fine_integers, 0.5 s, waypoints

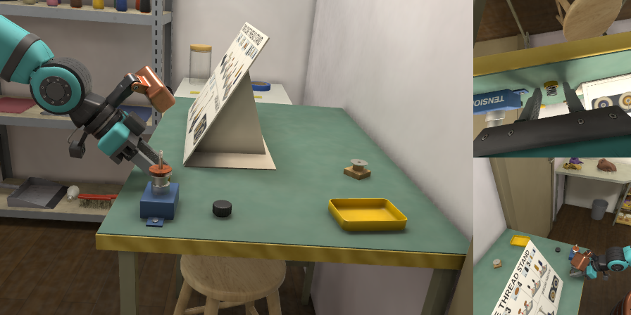R 678 108 19, 72 13 -68, -17 99 0, 42. Camera 832 -602 335, -2 93 -36, 100 5 7
67772,10802,1891,-1944,23150,894,4156

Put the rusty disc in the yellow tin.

67816,10806,4191,-1940,23161,890,4156
